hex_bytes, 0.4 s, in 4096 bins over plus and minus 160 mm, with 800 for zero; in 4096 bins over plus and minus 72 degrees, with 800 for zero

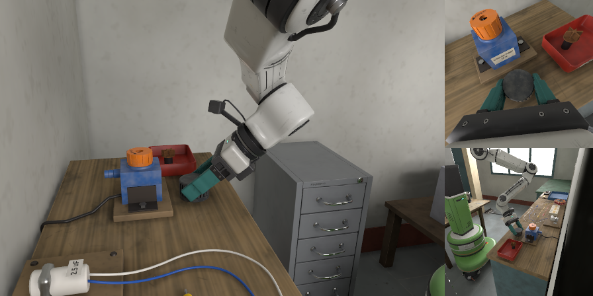R -48 296 645, -73 67 8, 11 0 99, 57. Camera 1100, 1 32 95, 100 -2 0

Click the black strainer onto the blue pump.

8407FE7C8800800800821
